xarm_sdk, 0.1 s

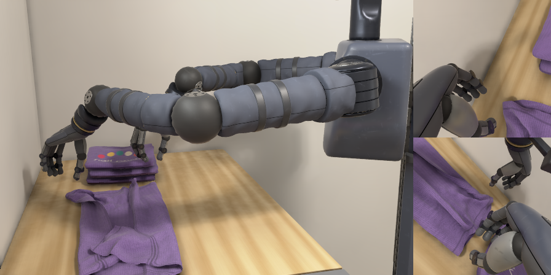R 560 139 892, 4 3 -100, 73 68 5, 23, tips 15 27 124, 21 66 125, 4 66 125, -13 66 121, -28 68 109. L 726 276 875, 10 5 -99, -98 15 -9, 42, tips 15 -19 124, 21 -76 125, 4 -77 125, -13 -77 122, -28 -79 109. Base. Camera 39 1234 1226, 31 -92 -23, -95 -32 -2
right.set_servo_cartesian([559.9, 138.7, 891.7, 177.1, 0.5, 133.2])
right.set_gripper_position(208)
right.move_thumb(15.0, 27.3, 124.4)
right.move_index(20.8, 65.8, 125.2)
right.move_middle(4.3, 65.7, 124.8)
right.move_ring(-12.6, 66.3, 121.4)
right.move_little(-27.6, 68.3, 109.3)
left.set_servo_cartesian([726.3, 275.8, 875.4, -174.9, 3.8, -98.3])
left.set_gripper_position(374)
left.move_thumb(14.6, -18.9, 123.9)
left.move_index(20.7, -75.7, 125.2)
left.move_middle(3.8, -76.6, 125.0)
left.move_ring(-12.6, -77.1, 121.8)
left.move_little(-27.5, -79.0, 108.9)
base.move(0.0, 0.0, 0.0)

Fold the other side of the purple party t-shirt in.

right.set_servo_cartesian([562.2, 144.1, 883.1, 177.6, 0.6, 134.1])
right.set_gripper_position(206)
right.move_thumb(15.5, 26.8, 124.6)
right.move_index(21.1, 66.1, 125.0)
right.move_ring(-12.6, 66.7, 121.6)
right.move_little(-27.6, 67.6, 109.1)
left.set_servo_cartesian([727.7, 273.6, 871.4, -175.2, 4.2, -105.9])
left.set_gripper_position(389)
left.move_thumb(14.7, -17.5, 124.0)
left.move_index(20.7, -76.0, 125.3)
left.move_middle(3.8, -76.0, 124.5)
left.move_ring(-12.6, -76.9, 121.7)
left.move_little(-27.5, -78.9, 108.9)
